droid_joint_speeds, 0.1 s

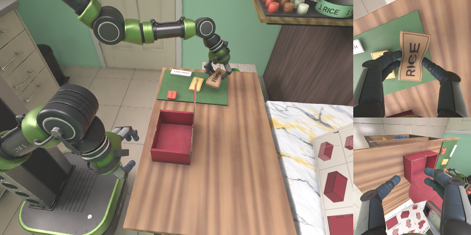R joints -6 1 122 -7 -112 -87, 478 -111 192, 16 58 -80, -13 82 56, 49, tips 0 -34 145, 12 33 147, -12 33 146. L joints 17 34 57 23 -54 126, 722 404 80, 9 19 -98, 91 -42 0, 39, tips 0 27 145, 12 -28 147, -12 -31 147. Torso joints 605. Base. Camera 641 -389 663, -9 65 -75, 99 13 -1

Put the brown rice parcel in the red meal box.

[0.00, 0.00, 0.00, 0.00, 0.00, 0.00, 0.61, 0.000, 0.000, 0.000, 0.000, 0.000, 0.000, 0.000, 0.000, 0.000, 0.00, 0.01, -0.01, 0.00, 0.00, 0.00, 0.81, 0.000, 0.000, 0.000, 0.000, 0.000, 0.000, 0.000, 0.000, 0.000, 0.000, 0.000, 0.000, 0.00]
